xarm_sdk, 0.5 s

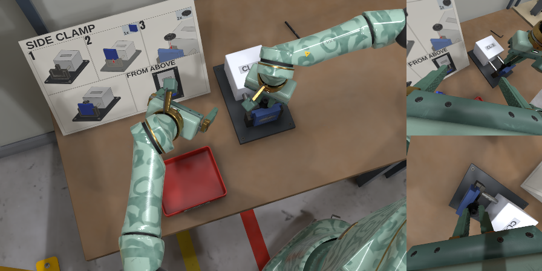R 515 -79 126, 0 0 -100, 93 36 0, 20. L 605 90 228, 26 -67 -70, -93 -37 0, 110. Base. Camera 271 345 1273, 23 -20 -95, -67 -74 0
right.set_servo_cartesian([515.1, -79.2, 125.7, -179.8, 0.0, 111.3])
right.set_gripper_position(152)
left.set_servo_cartesian([605.2, 90.4, 227.7, 179.7, -45.7, -68.2])
left.set_gripper_position(850)
base.move(0.0, 0.0, 0.0)

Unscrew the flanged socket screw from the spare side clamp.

right.set_servo_cartesian([515.0, -80.0, 125.7, -180.0, 0.3, 105.1])
right.set_gripper_position(0)
left.set_servo_cartesian([605.2, 90.3, 227.6, 179.7, -45.7, -68.2])
